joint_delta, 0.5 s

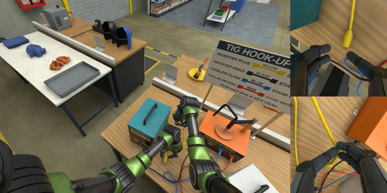R joints -8 25 76 17 -101 87, 617 -167 179, 9 -38 -92, 22 -89 39, 0, tips 0 -10 146, 12 4 147, -12 6 147. L joints -37 17 70 24 -82 129, 424 -71 83, -21 31 -93, -3 -95 -31, 29, tips 0 24 145, 12 -23 147, -12 -23 147. Torso joints 834. Base. Camera 113 13 978, 66 11 -74, 17 -99 0

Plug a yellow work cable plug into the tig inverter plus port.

R511513480500505494500t500536475i500473483m500470482 L500522470502506490500t500500501i500500500m500500500 B491502505
